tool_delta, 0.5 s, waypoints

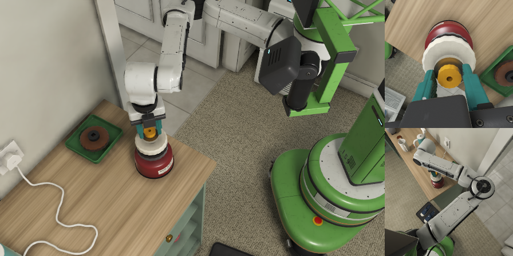R -124 897 610, 0 100 0, -96 0 -27, 41. Base. Camera 1080, 0 82 57, 100 0 0

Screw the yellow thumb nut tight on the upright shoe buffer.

R500500500500500362500 B500500500
